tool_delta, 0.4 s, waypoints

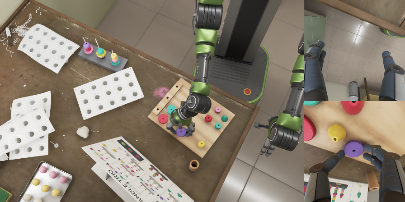R 57 1330 389, 4 97 -23, 100 -5 -5, 41, tips 0 -30 146, 12 28 147, -12 28 147. L 414 1263 344, 0 100 0, 28 0 96, 126, tips 0 75 145, 12 -74 147, -12 -74 147. Camera 1357, -5 92 38, 100 6 0

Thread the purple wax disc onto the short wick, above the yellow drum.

R499501491500500500482t500506499i500495499m500496499 L500500500
